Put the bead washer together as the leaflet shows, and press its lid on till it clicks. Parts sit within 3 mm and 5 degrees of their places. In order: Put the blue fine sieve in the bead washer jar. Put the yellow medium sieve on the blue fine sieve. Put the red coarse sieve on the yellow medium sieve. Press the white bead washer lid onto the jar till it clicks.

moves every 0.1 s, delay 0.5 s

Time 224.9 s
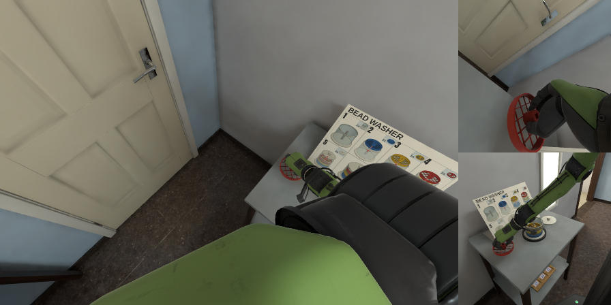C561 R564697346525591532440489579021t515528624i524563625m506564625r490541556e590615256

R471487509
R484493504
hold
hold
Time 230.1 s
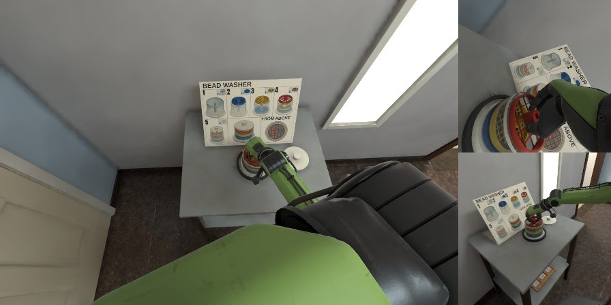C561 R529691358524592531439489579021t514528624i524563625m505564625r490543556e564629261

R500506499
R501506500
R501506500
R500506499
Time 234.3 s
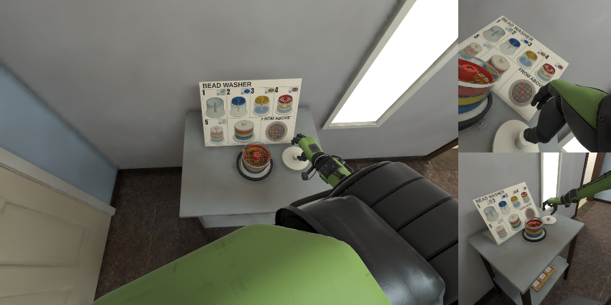C561 R574697364491593537479462590049t515515624i524578625m506579625r490540566e588616269

hold
hold
R500508500501500500500t500506500i500495500m500495500
R500515500502501499500
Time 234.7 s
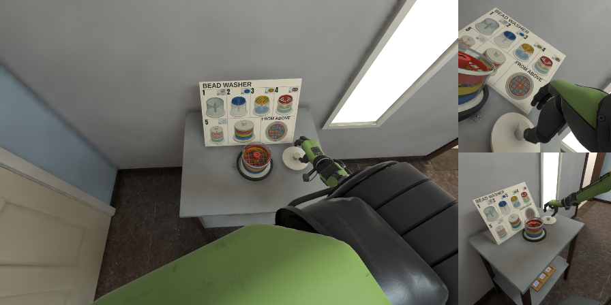C561 R577702365491592538484461591049t515515624i524578625m506579625r490540566e584618272

R499520501501502499500m500495500
R499519501501503499500t500504500i500496500m500495500
R500516500t500503500i500496500m500495500
R500511499500502500500t500503500i500496500m500495500
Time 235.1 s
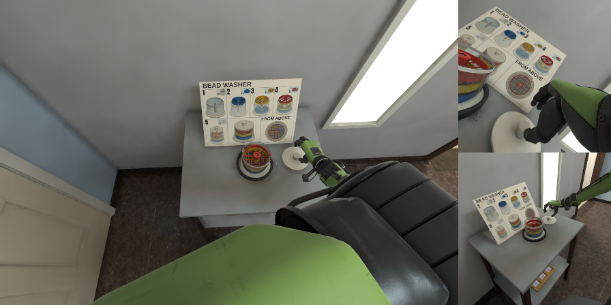C561 R577703365492592538483461591048t515515624i524578625m506579625r490540566e584618273

R500505500500501500500t500503500i500496500m500496500
Rt500502500i500496500m500496500
R500503500t500501501i500496500m501500500
Rt500502501i500501500
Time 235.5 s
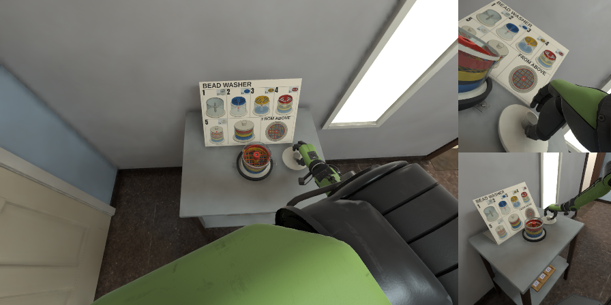C561 R577711365493591540486459590035t515522624i524572625m506572625r490540566e576621278

Rt501500500i499498499m500498499
Rt501507498i499494499m499493498r500500498
Rt501513496i499489498m499489497r500500497
Rt501516495i499489497m500489496
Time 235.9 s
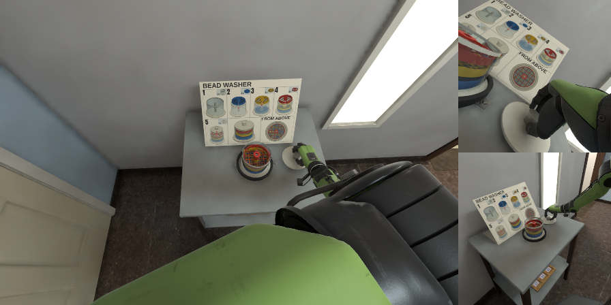C561 R577712366494591540486459590026t515527624i524568625m506568626r490540566e573622282

Rt502517495i498489497r500500497
Rm500490497r500500497
hold
R500502499r500501497
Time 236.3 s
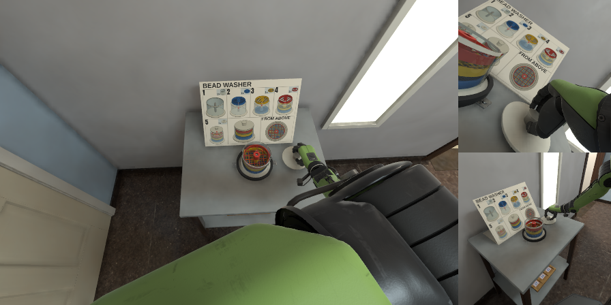C561 R577712365494591540486459590024t515528624i524568625m506568625r490540565e573622282

R501499499
R501494499500499500500
R500486500500497500500r500501498
R499478500500496500500
R496473499500495500500
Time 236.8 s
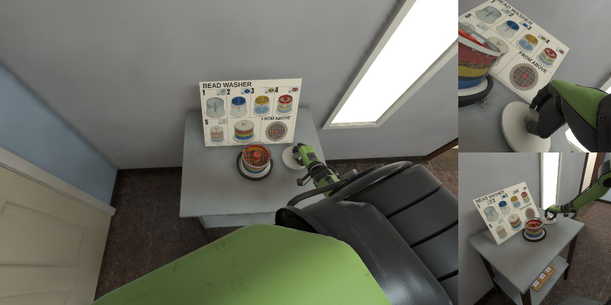C561 R577712366494591540487459590023t515529623i524567625m506567625r490540561e573622282

R493470498500495500500t501518495i499491498r500501499
R487468498500494500500
R481467498500493500500
R471468496500493501500
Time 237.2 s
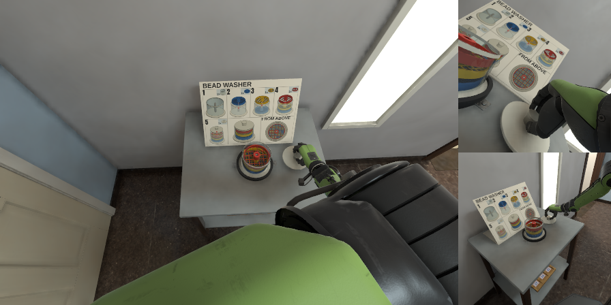C561 R577710365493591540485459590023t516528624i523566625m506566625r490541558e576621278

R463469495500494501500
R457473494500495500500
R452477493500496500500
R448483491
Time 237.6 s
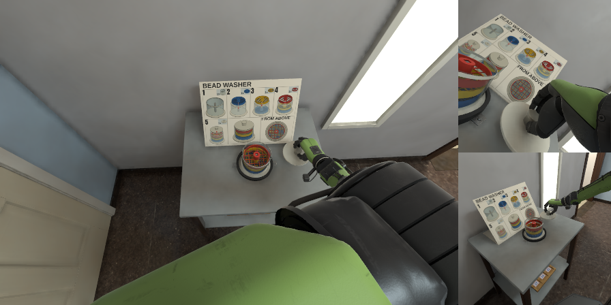C561 R574698365491592539478460589023t515528624i524566625m506566625r490543556e588616270

R448488492
R450495492501499500500
R455502493
R470508495
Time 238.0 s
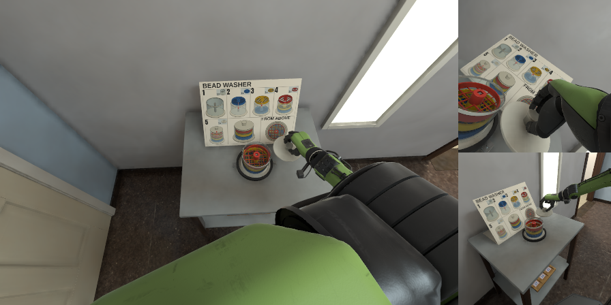C561 R562686363487592538471460587023t515528624i524566625m506566625r490543556e593613265

R485511496
R496510497t500518494m500492497
R500507498
hold
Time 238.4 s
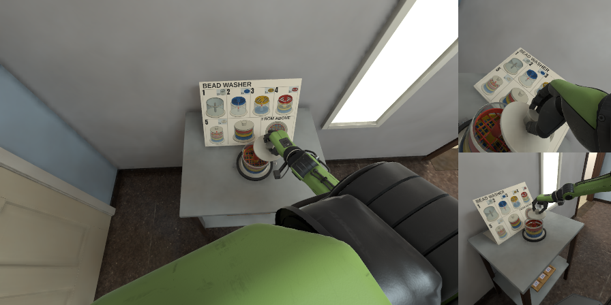C561 R538680359487592538469460586023t515528624i524566625m506566625r490543556e584620260

hold
hold
R500500500
R500500500500500501500
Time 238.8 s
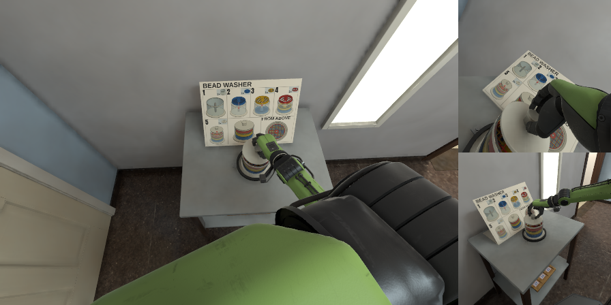C561 R530684358486591538468459586023t515528624i524566625m506566625r490543556e575624258

R501500500501501504500
R501501499501502508500
R502501499501502510500
R502501499501502509500
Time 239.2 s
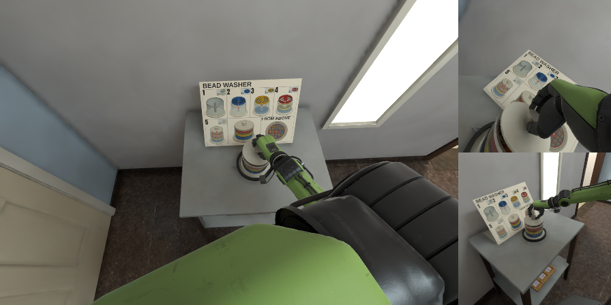C561 R530685358486591538468459586023t514528624i524566625m506566625r490543556e575625258

R501502500501501506500
R500504500
R499505500
R500505500
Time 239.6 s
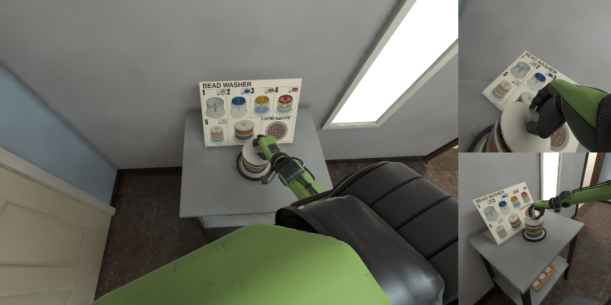C561 R530685358480590539473456586023t514528624i524566625m506566625r490543556e576624257

R502503499
R505502498
R504502498499500498500
R502502499497500496500
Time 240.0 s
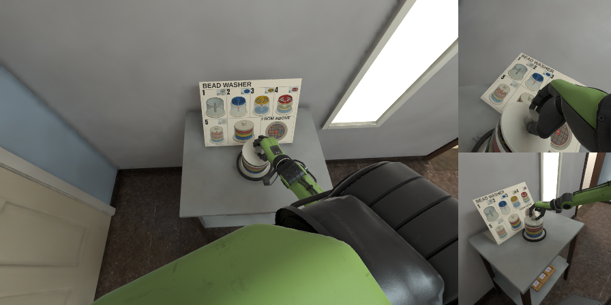C561 R530686358474588540477454586023t514528624i524566625m506566625r490543556e576624257

R500503500496501494500
R499504501496501494500
R498505501496501493500
R498505501496500493500
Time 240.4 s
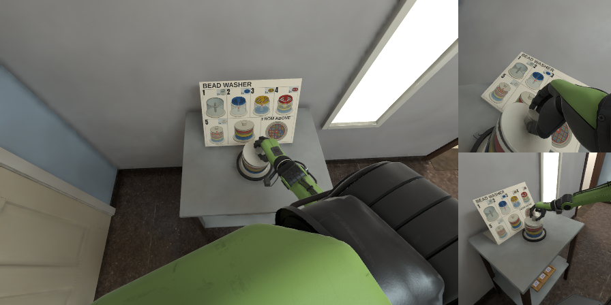C561 R531687357474588541477454586023t514529624i524566626m506566625r490543556e576624257

R498505501497500495500
R498506501t502517495
R499508501
R498510500
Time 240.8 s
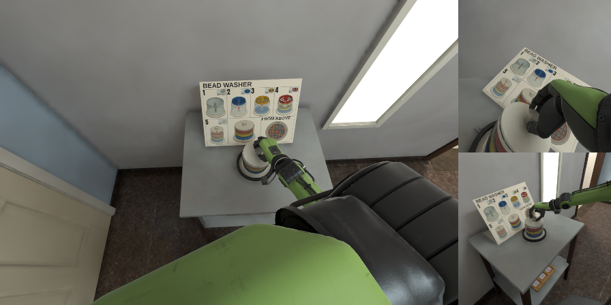C561 R531688357481591537475459588022t514529624i524566626m506567625r490543556e575625258

R498512500
R499513501
R499501502500500500500
R499501502499500500500
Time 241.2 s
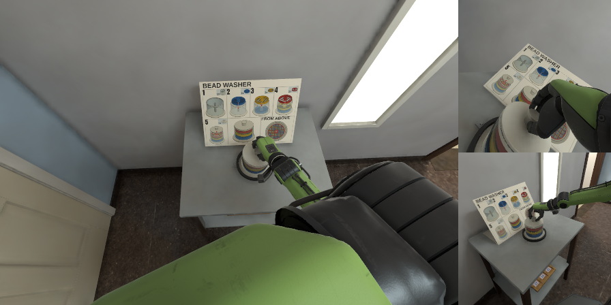C561 R530689359487593535473463589022t514529623i524566625m506567625r490543556e572626259

hold
hold
hold
hold
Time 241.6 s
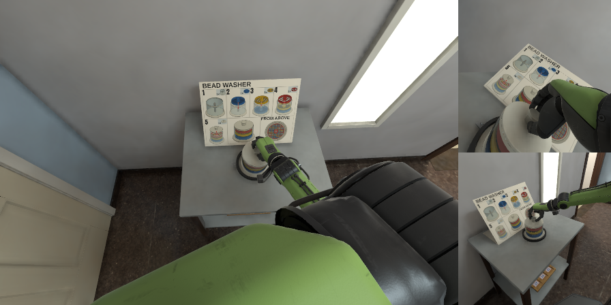C561 R529689359486593535473462589022t514530623i524567626m506568625r490543556e571626260

R499501500t502514496i499494498m500494498
R499499500t501505499i500498499m500498499
R500499500t500499500i500501500m500501500
Rt500498500i500502500m500502500
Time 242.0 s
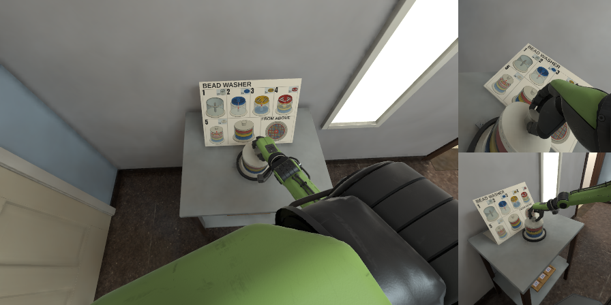C561 R530689358486593535473463589023t514528624i524566625m506566625r490543556e572626259

R500498500t500497500i500503500m500503500
R500496500t500496500i500504500m500504500
R500491500t501492500i500508500m500507500r500498504
R500484499r500498506
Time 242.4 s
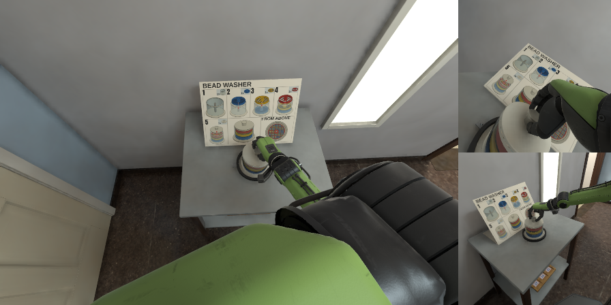C561 R530689358487593534473463589024t514527624i524566625m506567625r490543556e573626258

R500474495500499500500r500498507
R500468488500498500500r500499505
R501470475499497500500t500499501r500500504
R503476464498495500500
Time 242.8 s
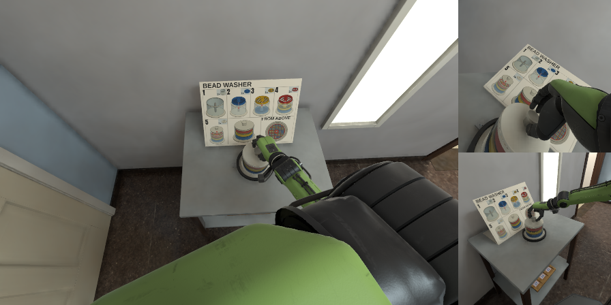C561 R530687358486593534473463589032t514524624i524570625m506571625r490543556e573625258

R504481459498493500500
R503484460498492500500
R502487466498493500500
R501489475498494500500
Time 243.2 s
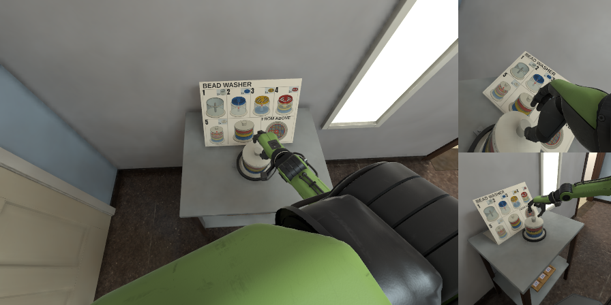C561 R530676354486593534471463588043t515518624i524576625m506576625r490540564e579622256

R501494487
R501498495
hold
hold
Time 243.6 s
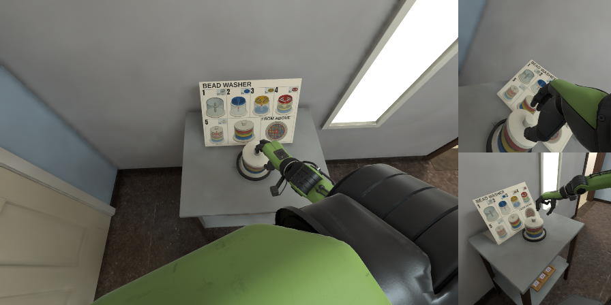C561 R531669338483594529462466586044t514517625i524576625m506576625r490541566e592613249

hold
hold
hold
R501500500500500500500
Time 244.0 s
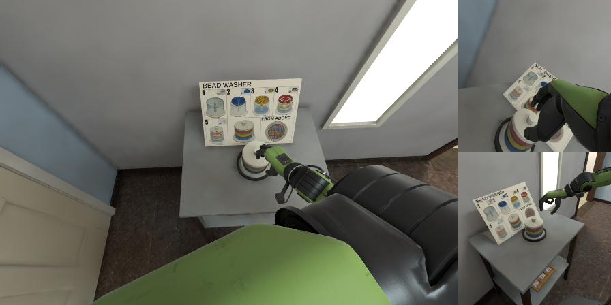C561 R532666333482595527459468585044t514517625i524576625m506576625r490541566e598608247

hold
hold
hold
hold
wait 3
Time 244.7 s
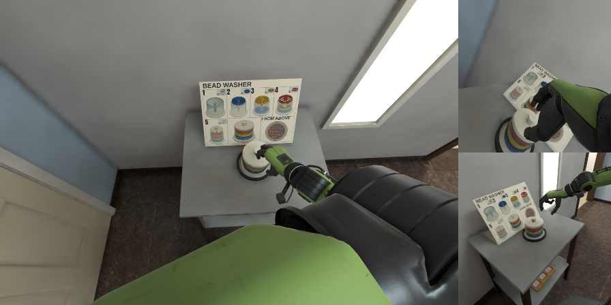C561 R532666333482595527459468585044t514517625i524576625m506576625r490541566e598607247

hold
hold
hold
hold
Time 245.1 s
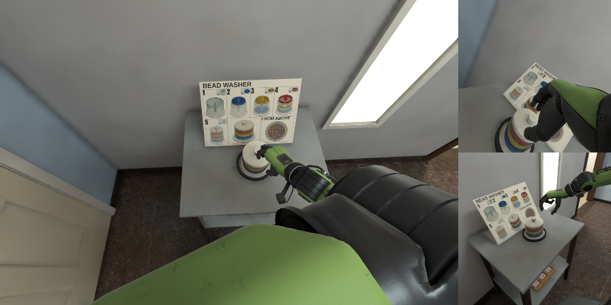C561 R532666333482595527459468585044t514517625i524576625m506576625r490541566e598607247

hold
hold
hold
hold
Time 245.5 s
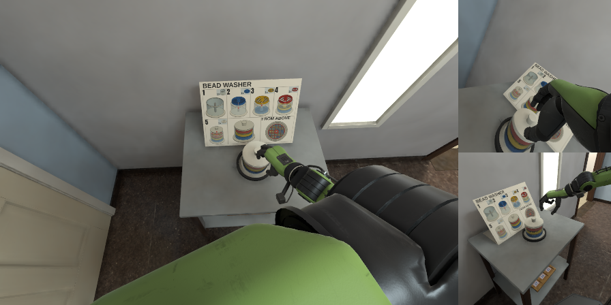C561 R532666333482595527459468585044t514517625i524576625m506576625r490541566e598607247

done
